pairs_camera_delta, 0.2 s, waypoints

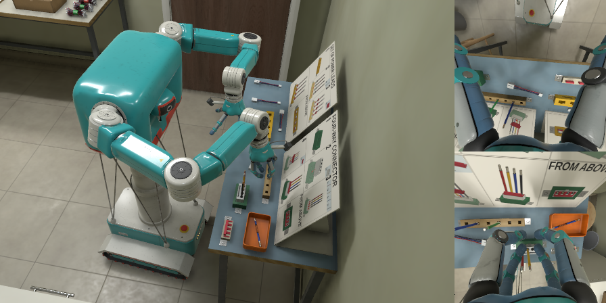R 128 69 1275, 21 76 61, -81 49 -33, 22, tips 0 -18 123, 18 0 123, 0 18 123, -18 0 123. L 25 -94 1458, 1 77 64, -61 -50 61, 126, tips 0 105 99, 104 0 100, 0 -104 100, -104 0 100. Base. Camera 1136, 3 -68 -73

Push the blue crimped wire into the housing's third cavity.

R: position x=+14 y=-36 z=+34 rotation rx=+3.4 ry=-1.3 rz=+1.4 grip=+1 thumb thumb_x=+0 thumb_y=-1 thumb_z=+0 index index_x=+0 index_y=+0 index_z=+0 middle middle_x=+0 middle_y=-1 middle_z=+0 ring ring_x=+0 ring_y=+0 ring_z=+0 | L: position x=+0 y=+0 z=+0 thumb thumb_x=+0 thumb_y=+0 thumb_z=+0 index index_x=+1 index_y=+0 index_z=-2 middle middle_x=+0 middle_y=-2 middle_z=-2 ring ring_x=-1 ring_y=+0 ring_z=-2
